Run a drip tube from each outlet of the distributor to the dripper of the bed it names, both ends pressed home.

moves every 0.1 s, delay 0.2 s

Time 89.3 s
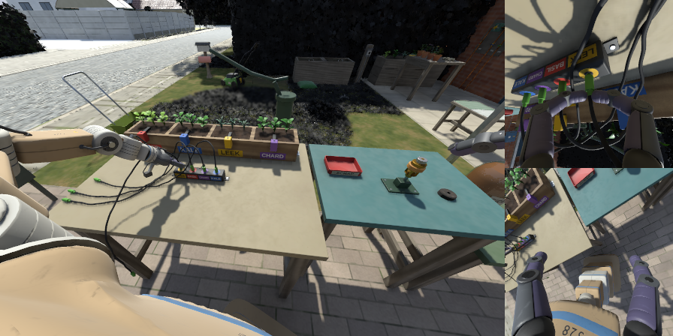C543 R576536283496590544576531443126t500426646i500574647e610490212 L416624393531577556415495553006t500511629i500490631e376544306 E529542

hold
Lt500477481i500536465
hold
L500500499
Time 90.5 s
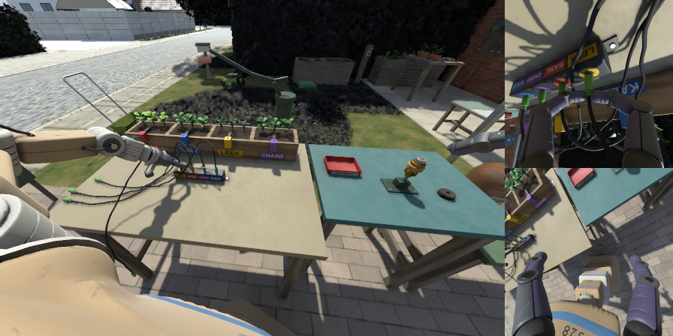C543 R576537283496590544576531444126t500426646i500574647e609490213 L416624394530576558416493553006t500510628i500489632e377544308 E529542

L497514498
L497516498
L497517498
L497518497t500479485
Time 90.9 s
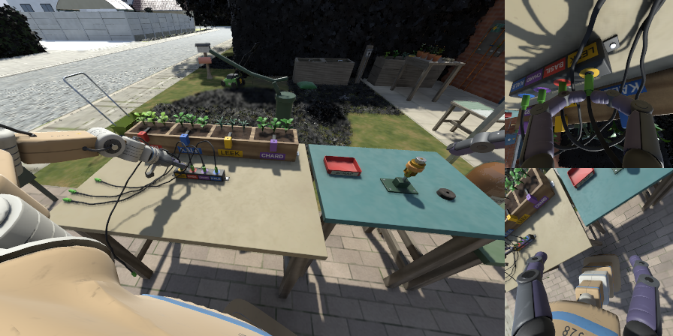C543 R577537284496589544576531444126t500426646i500574647e609490213 L416624395530576558415493553005t500510627i500488633e377545309 E529542

L497518496t500481489
L497518495
L497520495
L497521495
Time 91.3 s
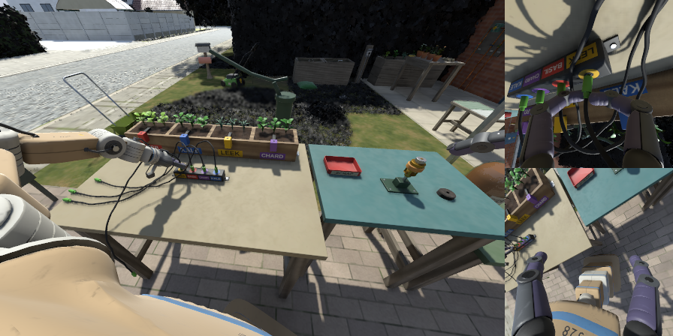C543 R576537284496589544576531444126t500426646i500574647e609490213 L416625395531575558415493553004t500508623i500488632e377545309 E529542

L497522495
hold
Lt500481492i500537466
hold
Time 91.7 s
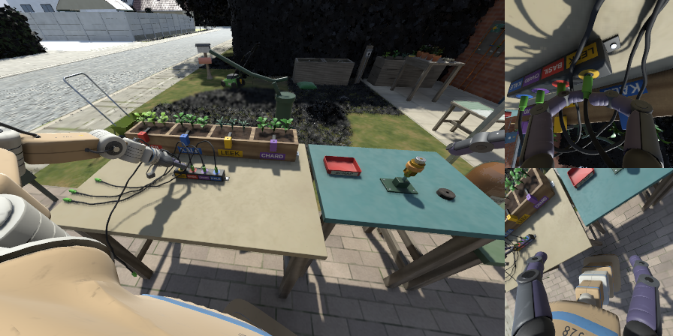C543 R576537284496589545576531444126t500426646i500574647e609490213 L416625396531575559415494553004t500508623i500488632e377545310 E529542

hold
L497524495
L497526495
L497527494
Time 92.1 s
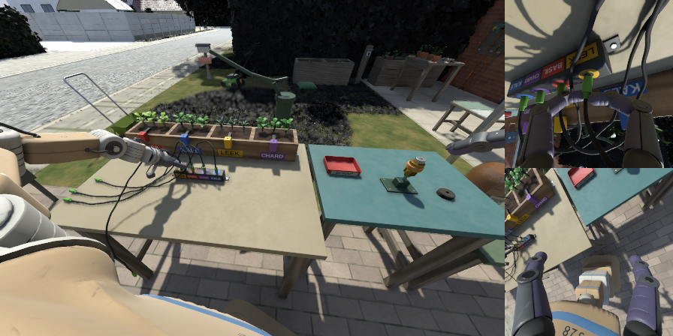C543 R576537284496589545576531444126t500426646i500574647e609490214 L416625396531575559415494553004t500508623i500488632e377545310 E529542

L499501502500500500500
hold
hold
Lt500484490i500528475
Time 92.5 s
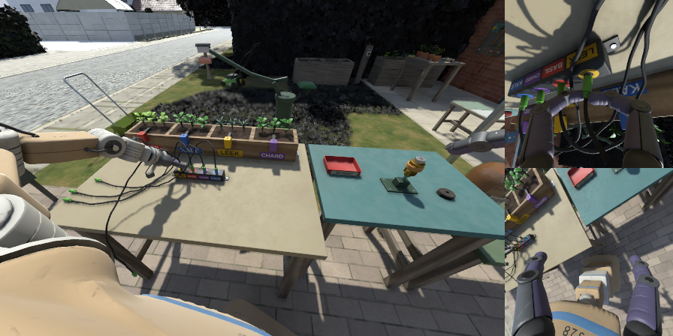C543 R576536283496590544576531443126t500426646i500574647e609490212 L417625396531575558415494553000t500505626i500497627e378545308 E529542

Lt500482486i500529473
hold
hold
Lt500481485
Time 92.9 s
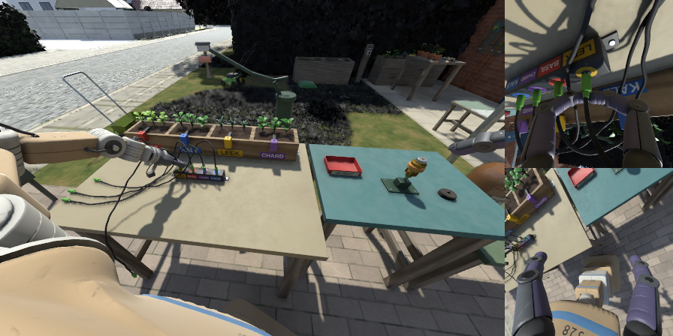C543 R576536283496590544576531444126t500426646i500574647e609490211 L417625395531575559415494553000t500505627i500496628e377545308 E529542

Li500530472
Lt500482486i500529473
L500501496t500490492i500519484
L499499496t500505500i500499497
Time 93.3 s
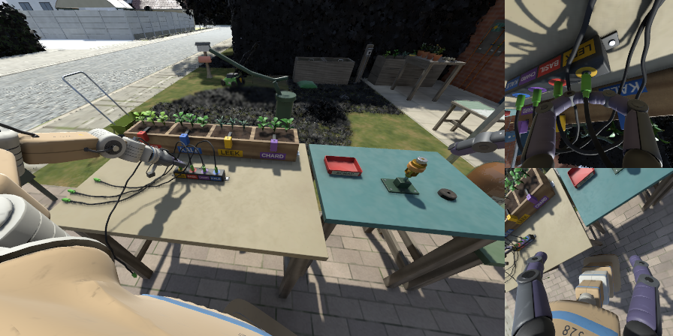C543 R576536283496590544576531443126t500426646i500574647e609490211 L417625395531574559415494553000t500505627i500496628e377545308 E529542

L499498496t500515504i500484502
L500498497t500515504i500483502
Lt500511503i500483503
hold
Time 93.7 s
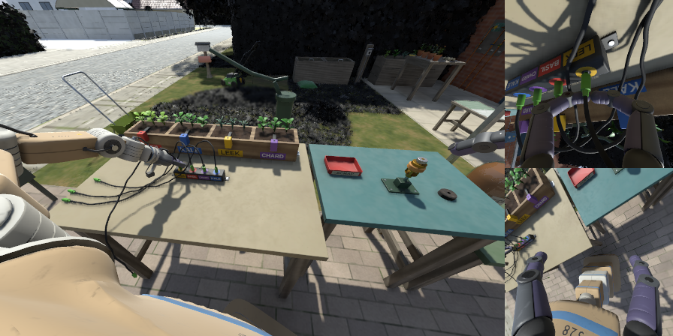C543 R576536283496590544576531443126t500426646i500574647e610490211 L417624395531575559415494553020t500520630i500484630e377545307 E529542

L500498498i500497501
L500498496
L499498494i500501500
L498498493
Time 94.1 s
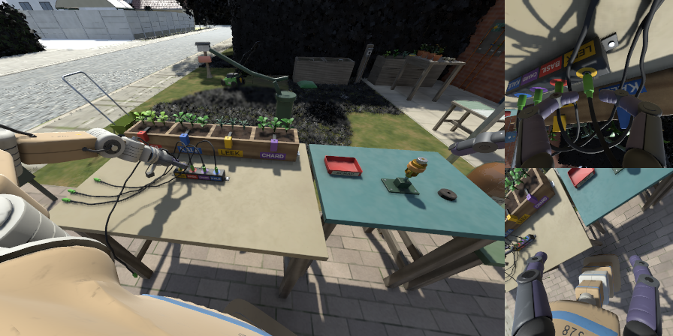C543 R576536283496590544576531443126t500426646i500574647e610490211 L416624394531575559415494553027t500522630i500478631e377545307 E529542

L498498493
L499498493
hold
hold
